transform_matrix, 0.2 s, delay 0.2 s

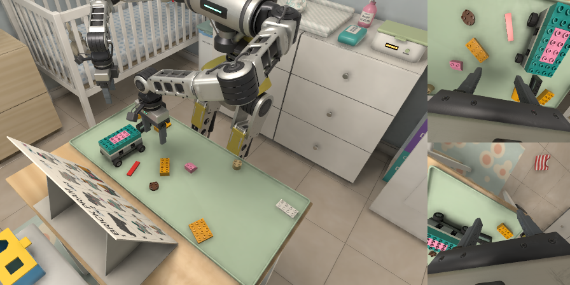R 400 -245 113, 0 0 -100, -64 -77 0, 76. L 409 42 108, 1 0 -100, 3 -100 0, 72. Base. Camera 789 657 787, -52 -48 -71, -71 71 4
right matrix: 0.769 -0.640 0.001 0.400 -0.640 -0.769 -0.003 -0.245 0.003 0.001 -1.000 0.113; gripper: 0.076
left matrix: 1.000 0.028 0.009 0.409 0.028 -1.000 -0.001 0.042 0.009 0.001 -1.000 0.108; gripper: 0.072
base: 0.000 0.000 0.000

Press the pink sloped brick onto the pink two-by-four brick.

right matrix: 0.769 -0.640 0.001 0.400 -0.640 -0.769 -0.003 -0.245 0.003 0.002 -1.000 0.113
left matrix: 0.999 0.037 -0.002 0.378 0.037 -0.999 -0.001 0.131 -0.003 0.000 -1.000 0.089
